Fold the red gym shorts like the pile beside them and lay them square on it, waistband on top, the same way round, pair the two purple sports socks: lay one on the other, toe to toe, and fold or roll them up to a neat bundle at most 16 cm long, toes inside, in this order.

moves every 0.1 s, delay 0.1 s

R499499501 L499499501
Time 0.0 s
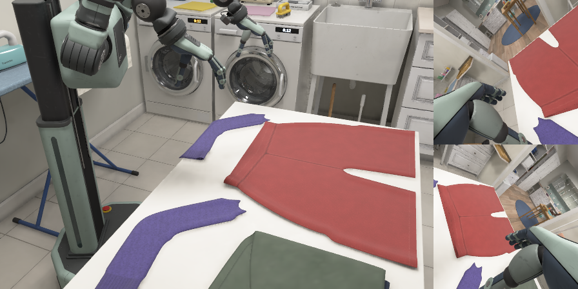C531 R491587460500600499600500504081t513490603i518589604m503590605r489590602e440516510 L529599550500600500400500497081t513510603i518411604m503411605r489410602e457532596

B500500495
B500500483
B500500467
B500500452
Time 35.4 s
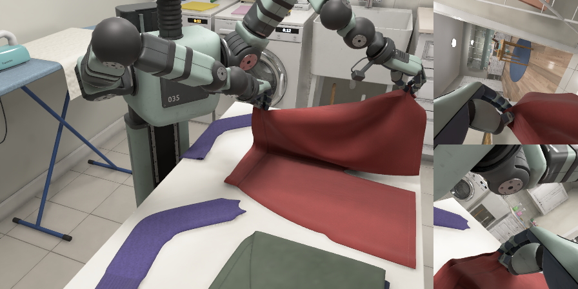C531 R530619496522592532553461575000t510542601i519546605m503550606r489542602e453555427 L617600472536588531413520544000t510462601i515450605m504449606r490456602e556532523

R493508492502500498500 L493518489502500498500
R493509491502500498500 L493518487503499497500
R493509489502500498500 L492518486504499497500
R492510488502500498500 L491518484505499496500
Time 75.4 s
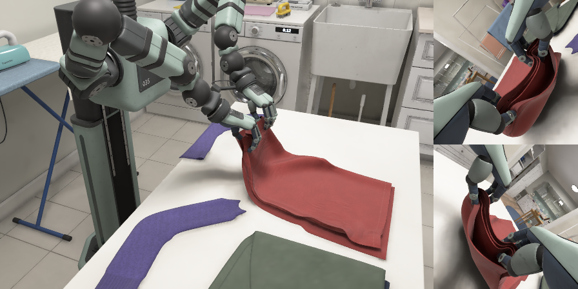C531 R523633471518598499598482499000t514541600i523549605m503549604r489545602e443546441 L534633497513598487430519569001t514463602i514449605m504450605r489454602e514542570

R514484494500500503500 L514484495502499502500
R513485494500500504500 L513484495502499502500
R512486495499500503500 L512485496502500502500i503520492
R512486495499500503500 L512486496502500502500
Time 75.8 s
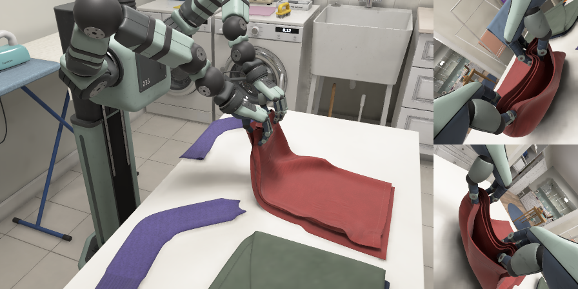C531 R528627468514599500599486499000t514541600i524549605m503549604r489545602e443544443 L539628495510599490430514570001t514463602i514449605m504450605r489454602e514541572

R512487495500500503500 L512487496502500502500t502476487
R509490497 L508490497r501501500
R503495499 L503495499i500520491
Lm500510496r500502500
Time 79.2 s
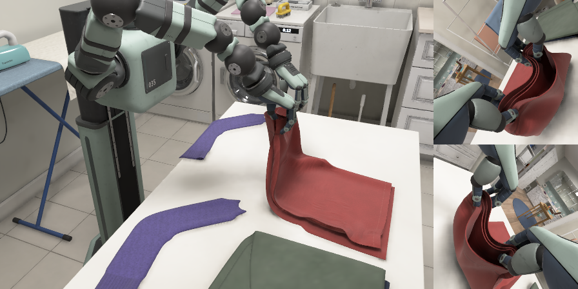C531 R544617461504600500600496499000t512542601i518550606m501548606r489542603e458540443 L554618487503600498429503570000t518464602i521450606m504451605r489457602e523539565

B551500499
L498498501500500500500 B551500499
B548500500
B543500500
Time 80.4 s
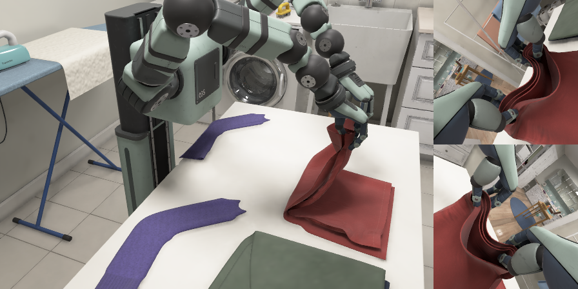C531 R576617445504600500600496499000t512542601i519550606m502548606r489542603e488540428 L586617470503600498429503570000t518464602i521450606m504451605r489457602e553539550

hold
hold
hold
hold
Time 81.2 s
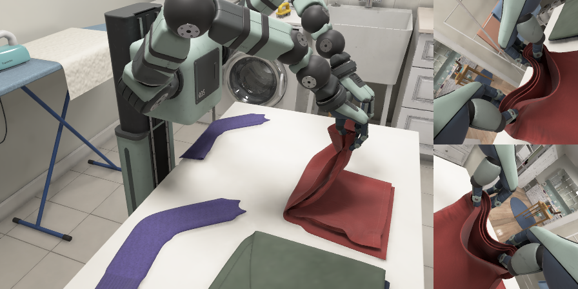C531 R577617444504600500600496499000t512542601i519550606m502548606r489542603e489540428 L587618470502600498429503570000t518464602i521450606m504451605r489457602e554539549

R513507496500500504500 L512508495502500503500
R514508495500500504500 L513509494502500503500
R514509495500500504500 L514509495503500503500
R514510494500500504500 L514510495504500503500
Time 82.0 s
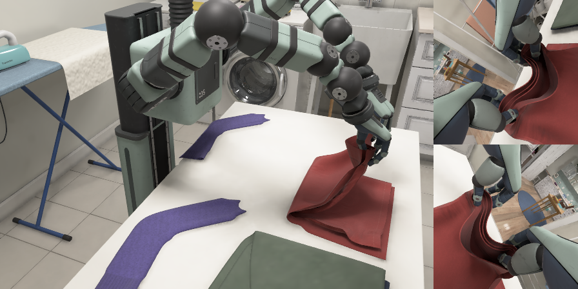C531 R589626440491600500600509499000t512542601i519550606m502548606r489542603e504549433 L599626465493599507429490570000t518464603i521450606m504451605r489457602e559549537

R515515495500500506500 L514515494503500504500
R515516495500500505500 L514516494503500504500
R514516495500500505500 L513516495504500503500
R513516495500500505500 L512517495504500503500
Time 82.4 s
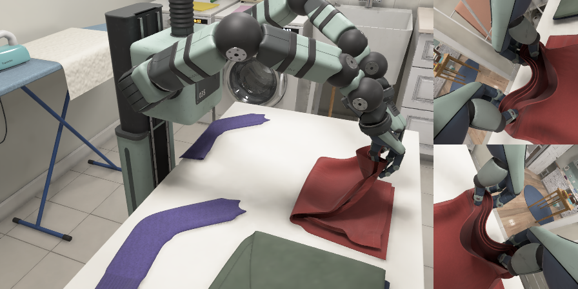C531 R596633437482598500598518499000t512542601i519550606m502548606r489542603e513557438 L605633462487598513430482569000t518464603i521450606m504451605r489457602e560557530

R512517495500500505500 L511517495503500503500
R512517496500500504500 L511518495503500503500
R511517497499500504500 L511517496503500503500
R509516497499500504500 L509517497503500503500
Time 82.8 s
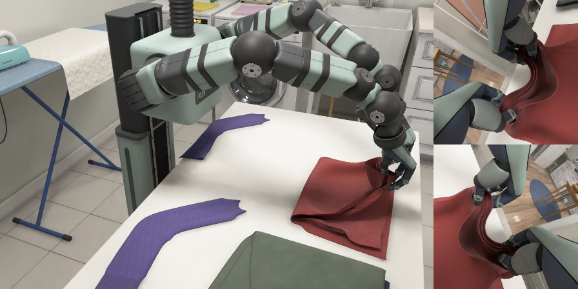C531 R601641435475597501597525499000t512542601i519550606m502548606r489542603e521568443 L610641460482597518431475568000t518464603i521450606m504451605r489457602e560568522

R508515498500499504500 L507516498502500503500
R507514498500500503500 L506515498503500502500
R506514498499501503500 L505514498503499502500
R504511500499500503500 L503511498
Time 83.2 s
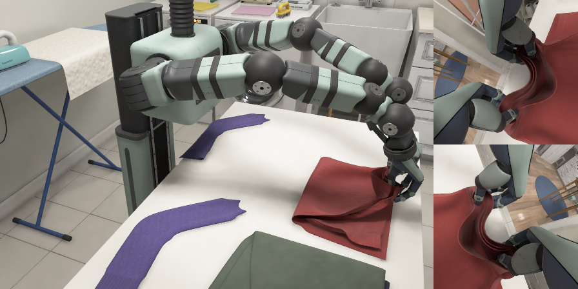C531 R605647433470595501595530499000t512542601i519550606m502548606r489542603e526581448 L615648458478595521433470568000t518464603i521450606m504451605r489457602e560579516

R501506502 L500506499502500500500
hold
hold
hold
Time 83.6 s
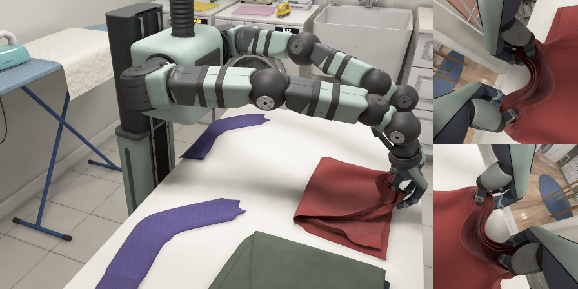C531 R606650433468595502595532501000t512542601i519550606m502548606r489542603e527586449 L616651457477595522434468568000t518464603i521450606m504451605r489457602e559584514

L496500503502498499500
R497500502 Lt499476487i496520492
R497500501497501500500t504516492i498482493m502491496 L497500503502499498500t498479490i496518493m500508497
R496501500497500500500t502503499i498490497m502495498r500503500 L498501504502501498500t499480490i498517493m500507497
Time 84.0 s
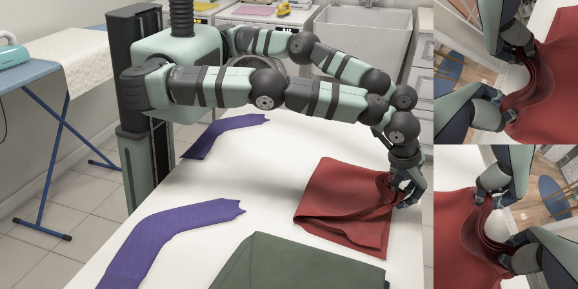C531 R606650433469595502595531501000t512542601i519550606m502548606r489542603e527586449 L616651458477595522434468568000t516464603i516450606m504452605r489457602e560583515

R495501499496499500500t501491503i498497499m502499499r500505500 L499501505501502497500t499485493i501514494m500505497r500499500
R496501498497498499500t500490503m501499499 L500501505t496496498i498507497m499503499r500496500
R497501498498499498500t500486503i498500499m501502499r500506500 L501501505500501497500t495506501i499501499m499499500r500493500
R498501498499500497500t500492502i499498499m500500499r500503500 L501501504499500497500t495507501
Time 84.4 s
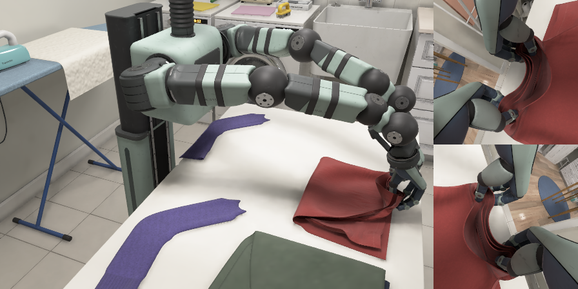C531 R606651432470595498595530502003t513533604i518549606m503548605r489547603e527584448 L616652459480595523434470569002t517465603i517449606m504451605r489455602e560581516

R499501498500500497500t500492501i499503499m500504500r500505500 L501501503498500498500t496510502i500498500m500496500r500493500
R499501498500500497500t500499500i500501500m500501500r500502500 L502501502498500498500t497506501i500499500m500498500r500498500
R500501498500500497500t500498499i501505500m500504500r500504500 L502501502498500498500t498508501i500496500m500496500r500496500
R501501498500500497500t500502499i501501500m500501500r500501500 L503501502497500498500t499503500i500500499m500499500r500499500
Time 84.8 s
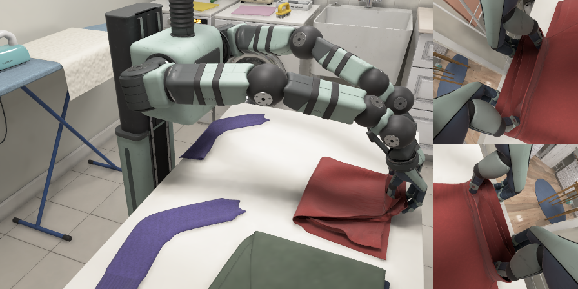C531 R607652431474596497596526502013t513525605i517551605m503551605r489551603e526582446 L618652459483596520434474570014t512474605i517448606m503448605r489448602e561580518

R501501497500500497500t500498499i500504500m500504500r500504500 L504500501497500498500t500503500i500497500m500497500r500496500
R502501497500500496500t500499500i500501500m500502500r500501500 L504501501498500498500t501499500i500499500m500499500r500499500
R503501497500501495500t500495500i500505500m500505500r500505500 L504501501497499497500t501501500i500496500m500496500r500496500
R504501497501501495500t500495500i500505500m500505500r500505500 L505501500496499496500t501503500i500495500m500495500r500495500
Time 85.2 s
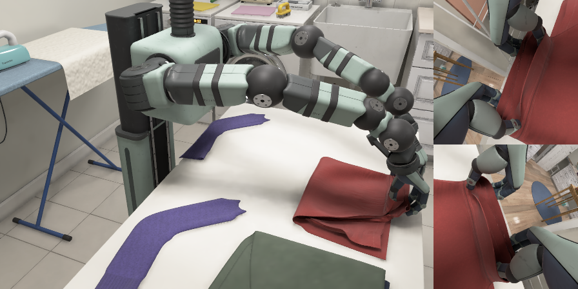C531 R608653429478597497597522502016t513525604i517554605m503554605r489554603e526583445 L620653459485597517433477571019t512477605i517446605m503446605r489445602e562580519

R505501497500501495500 L507501500496499496500i500496500
R506501496500502494500t500499500i500501500m500501500r501501500 L508501499496499496500t500500499i500501500m500501500r501500500
R507501495500502494500t500499500i500501500m500501500r501501500 L509501499496498496500t500501500i500499500m500499500r500499500
R507501495500501494500t500499500 L510501499496498496500r500499500
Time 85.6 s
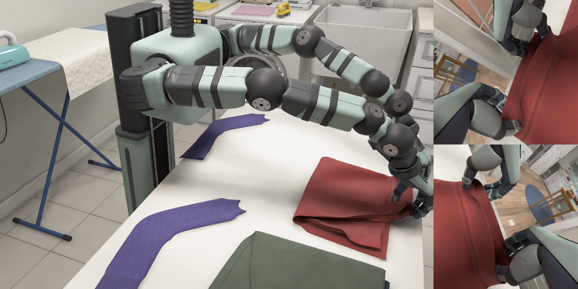C531 R612653427486599498599514500025t513521604i518558605m503558605r489559603e525585443 L624654458491599511431486571024t513479605i517442605m503442605r490442602e564581521

R507501496500501494500 L510501499496498496500
R507500496500501494500t500498500i500501500m500501500 L509501499496499496500
R506500497500501494500 L507501499496499496500t500501500
R505499497500501494500t500498500i500501500m500501500r500501500 L506499499495499495500
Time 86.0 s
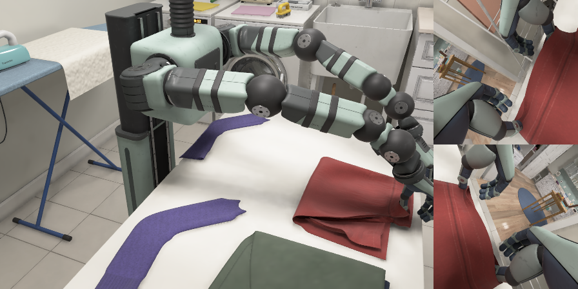C531 R616654425493600498600507498027t513519604i518559605m503559605r490559603e525588443 L628655457496600506429493570027t513480605i518441605m503441605r489440602e565583521

R503495497500501494500 L505495500496499496500i500499500m500499500r500499500
R501491498500501495500i500502500m500502500r500502500 L503490501496499496500
R499486499500500495500 L501486501496500496500t500502500i500498500m500498500r500498500
R497484500500500495500t500499500r500502500 L499484502497500497500t500501500i500499500m500499500r501500500
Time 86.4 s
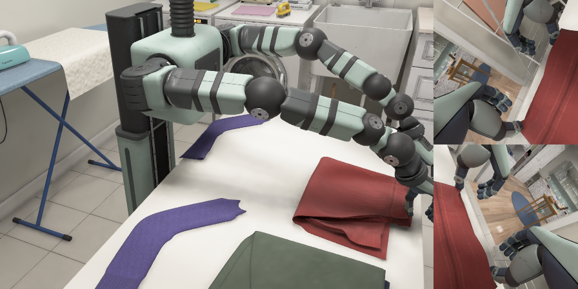C531 R619652424502600498600498497030t513518604i518561605m503561605r490561603e524586440 L631653456502600499427503569029t513481605i518440605m503440605r489439602e566580524

R494482501500500496500t500498500i500502500m500502500r500502500 L497482504498500497500t500503500i500498500m500497500r500498500
R492481501500500497500 L494481505498500497500t500501500i500500499m501500500r500499500e504486512
R489480501500500497500t500497500i500502500m500502500r500502499e489482487 L492480506497500498500t500503500i500497500m500497500r500497500e504484515
R487479503500500497500t500498500 L490479508497500498500t500501500i500499500m500500499r500499500
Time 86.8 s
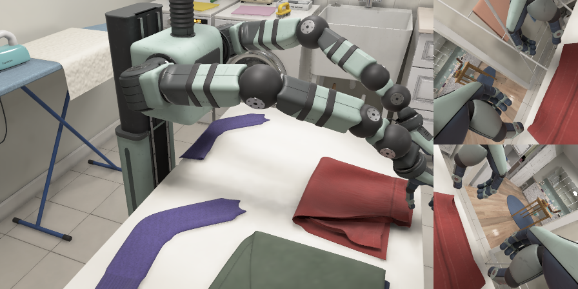C531 R617645423508600498600492497034t513516604i518563605m503563605r490563603e520576435 L630645456507600495428508569032t513483605i518439605m504438605r490438602e568573530

R484478504500500497500t500497500i500503500m500503500r500503500 L487477509498500497500t500504500i500496501m500496500r500497500
R482477504500500497500i500502500m500502500 L485477509498500498500i500497500r500497500
R487484503 L489484507
R494494502500500499500
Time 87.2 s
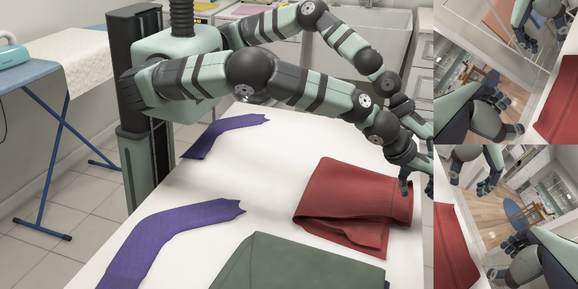C531 R611636425513599498599487497039t512513604i518565605m503565605r490566602e513566429 L625636460510599492428513568039t512486605i518435605m504435605r490435602e567563536

L499500501500500500500
hold
hold
hold
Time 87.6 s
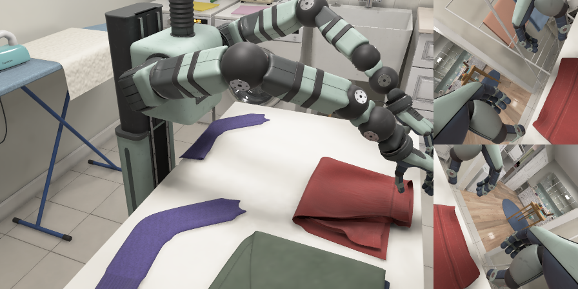C531 R611636425513599498599487497040t512513604i518565605m503566605r490566602e513566429 L625636460510599492428513568040t512487605i518434605m504434605r490434602e567563536

hold
R498499501
R498499501 L500499501
L499499501
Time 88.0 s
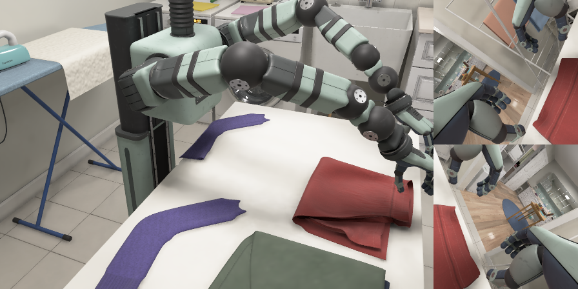C531 R611635425513599498599487497040t512513604i518565605m503566605r490566602e513566429 L625636460510599492428513568040t512487605i518434605m504434605r490434602e567563536

hold
hold
hold
R489499501t500499500i500501500m500501500r500501500 L491499503500499499500t500501500i500499500m500499500r500499500
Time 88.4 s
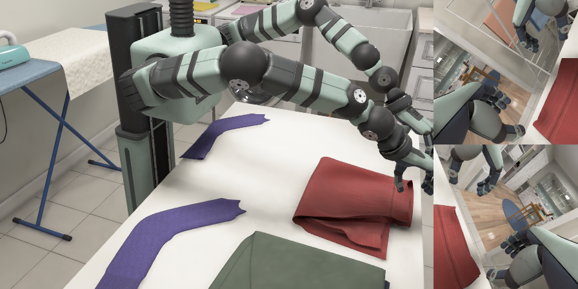C531 R611635425513599498599487497040t512513604i518565605m503566605r490566602e513565429 L625636460510599492428513568040t512487605i518434605m504434605r490434602e567563537

R479499502501500500500t500498500i500502500m500502500r500502500 L483499506500498499500
R472499502501500499500 L476499507500497500500t500502500i500499500m500498500r500498500
R470499503 L475499507499496500500t500501500m500499500r500499500
R469500503500499500500t500498500i500502500m500502500r500502500 L474500507499496500500t500502500i500498500m500498500r500498500
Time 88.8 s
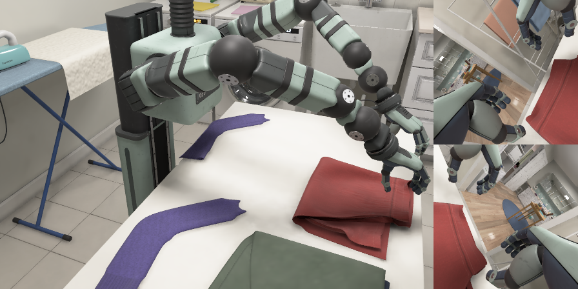C531 R602635426514599498599486497043t512512604i518567605m503567605r490568602e507561425 L618636462510599492426513566043t512488605i518433605m504433605r490433602e566559539

R469501504 L474500508500496499500m500499500r500499500
R468501505501499500500t500497500i500503500m500502500r500502500 L473501508500496499500t500503500i500497500m500498500r500497500
R467501504501499499500t500499500i500501500 L472501508500495500500t500501500i500499500m500499500r500499500
R467501504t500497500i500503500m500503500r500503500e477497485 L472501509500495500500t500503500i500497500m500497500r500497500
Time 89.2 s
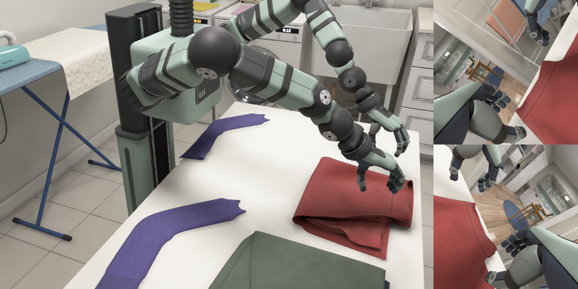C531 R588636427514599499599486498047t512509604i518569605m503569605r490570602e495555418 L605636466512599492422515560047t512490605i518431605m503431605r489430602e563553541

R468501505501498500500t500499500i500501500m500501500r500501500 L472501509500495500500t500502500i500499500m500498500r500499500
R469501505t500497500i500503500m500503500r500503500 L473501509500495500500t500504500i500497500m500496500r500497500
R470502505500499500500t500499500i500501500m500501500r500501500 L473502508499494500500t500502500m500498500e495496495
R472502505500499499500t500496500i500503500m500504500r500504500 L474502508499494499500t500503500i500496500m500497500r500496500
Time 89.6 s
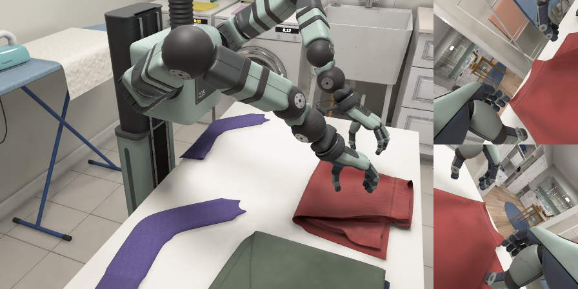C531 R577636429515599500599485500051t512507604i518572605m503571605r490572602e488554414 L596637469513599492418515555052t512493605i518429605m503428605r489428602e561550540

R473503505t501499500i500501500m500501500r500501500 L476502508500495499500r500498500
R475503506501499500500t501496500i500503500m500503500r500503500 L478502508500495500500t501503500i500497500m500497500r500497500
R477504506501499500500 L479504507500496500500
R480506506 L481506507500497500500
